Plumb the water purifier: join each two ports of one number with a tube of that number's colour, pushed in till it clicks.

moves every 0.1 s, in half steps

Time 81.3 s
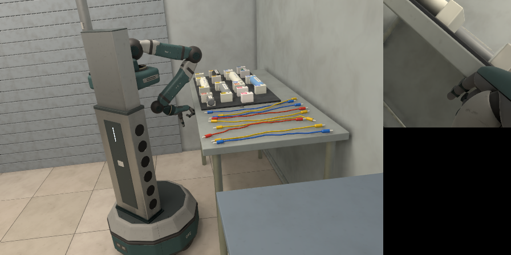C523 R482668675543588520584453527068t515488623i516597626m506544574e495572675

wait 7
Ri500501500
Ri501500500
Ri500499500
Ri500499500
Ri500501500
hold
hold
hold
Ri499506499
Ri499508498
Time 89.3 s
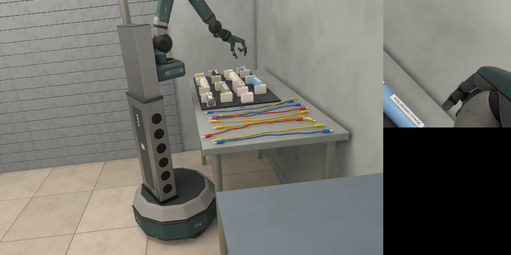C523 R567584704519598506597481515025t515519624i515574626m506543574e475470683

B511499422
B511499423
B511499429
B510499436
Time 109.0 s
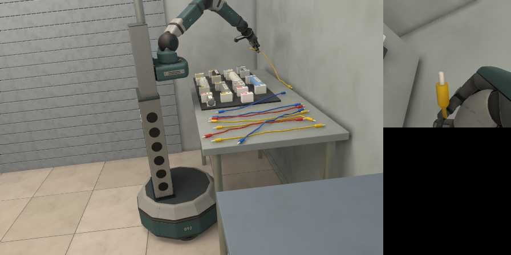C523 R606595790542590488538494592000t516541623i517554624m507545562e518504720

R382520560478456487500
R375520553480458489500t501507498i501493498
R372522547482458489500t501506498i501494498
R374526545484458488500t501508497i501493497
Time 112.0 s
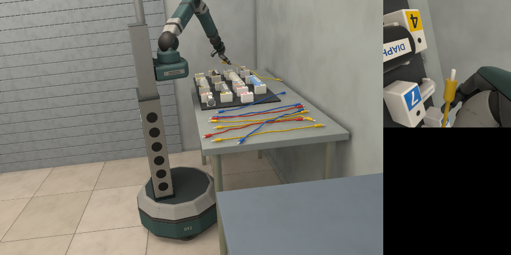C523 R558614809561580499484514598015t515526625i516568626m506543574e501501733

R492422499
R496418499
R498430498
R500458498
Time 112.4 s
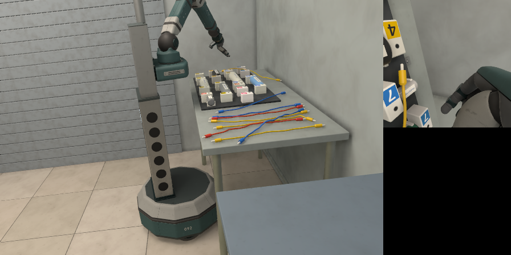C523 R557599808561579499484513598015t515526625i516568626m506543574e496492727

R500482500
hold
hold
R516500473507514507500t500501500i500499500
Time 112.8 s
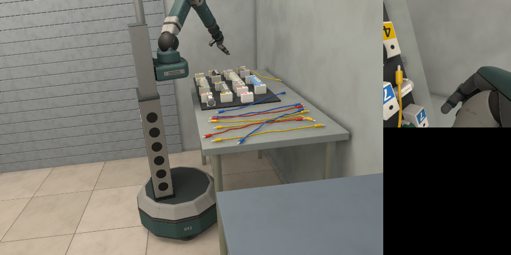C523 R557597809561580499484514598015t515526625i516568626m506543574e496491726

R530498445514530514500
R540496423519542519500
R545498414522546521500
R546498411522548521500
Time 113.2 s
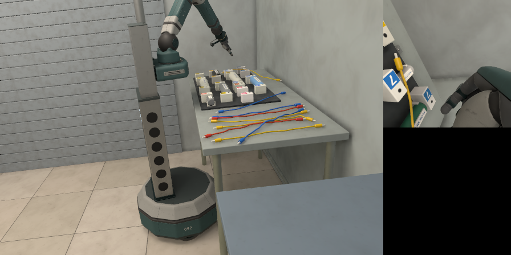C523 R563597795550587495509501600013t515527625i516567626m506543574e498488720

R548500409523548519500
R548498409525548518500
R548498409525548518500
R548498411525548516500
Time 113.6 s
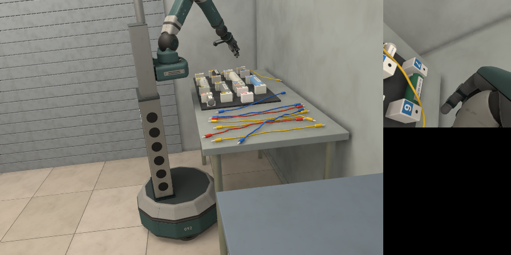C523 R572597777536593496543488589013t515527625i516567626m506543574e500484712

R546498409525548516500
R546498408527548516500
R546498408527548514500
R546500408529548514500
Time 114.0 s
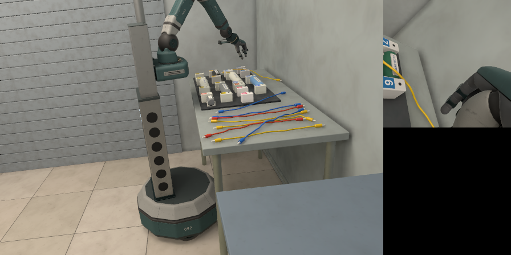C523 R580596760525597504572479566013t515527625i516567626m506543574e503483704

R546502408528548512500
R544500408528548510500
R544500406530546509500
R544500406530548509500
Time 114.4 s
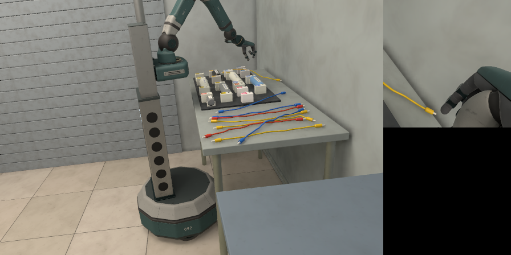C523 R589596742520596517591475533013t515527625i516567626m506543574e506482697

R542504406532546507500
R542506406532546507500
R541510404531546505500
R541518404533546505500
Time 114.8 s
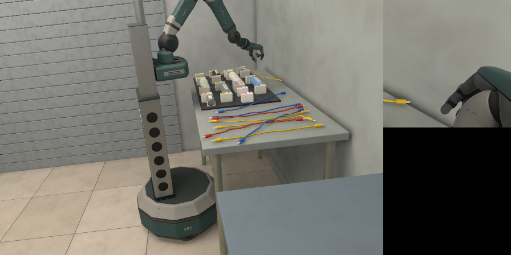C523 R597597724523592532597477496013t515527625i516567626m506543574e511483691

R539526403533546503500
R539536405533546503500
R539546405535544501500
R537558413532540499500
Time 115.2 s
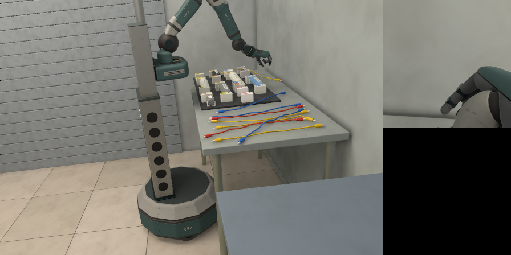C523 R605604706533583545591485461013t515527625i516567626m506543574e519489685

R532566420528536499500
R527570429524530498500
R524572437522528498500
R523576442520524497500
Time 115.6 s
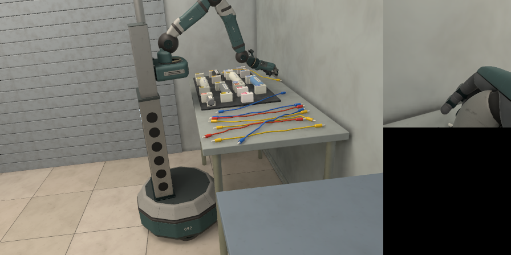C523 R612618693545574551579494439013t515527625i516567626m506543574e531501680

R521576444520524497500
R518570448518522497500
R515560455516518497500
R509536470510512498500
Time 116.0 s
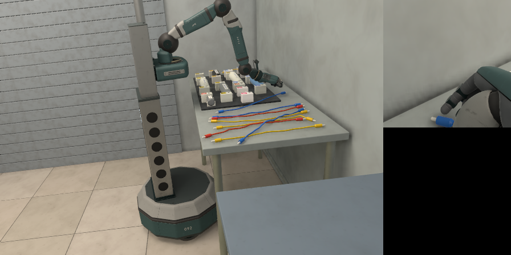C523 R616632683554566553569501428013t515527625i516567626m506543574e539515675

hold
hold
hold
R518506497500500502500
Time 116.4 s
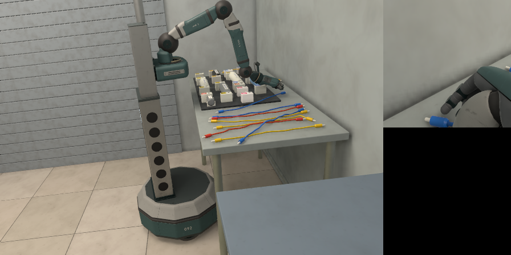C523 R617633681555565552567502426013t515527625i516567626m506543574e540517674

R532514495501500506500
R530522495
R517526495499500504500
R507526495
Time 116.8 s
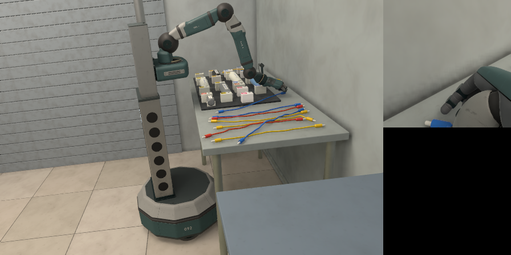C523 R622637680553566552567504426013t515527625i516567626m506543574e542521674

R499524496
R498514498
hold
hold
Rt500505500i500494500
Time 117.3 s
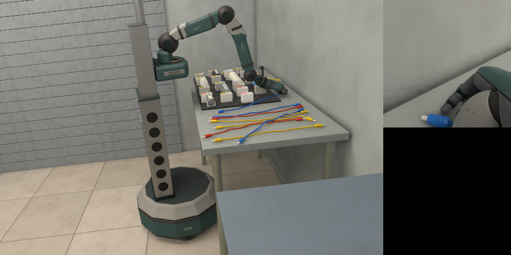C523 R622640680553567552567504426013t515527625i516567626m506543574e543524674

hold
Rt500505500i500494500
R500500500t500505500i500494500
Rt499505500i500494500
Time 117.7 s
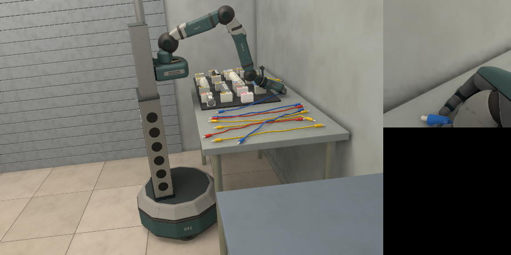C523 R622640680553567552567504426004t515533625i516560626m506543574e543524674

Rt500501499i500497499
Rt500505498i501494498m500500499
Rt501509497i502491497m500500497
Rt501512496i502490496
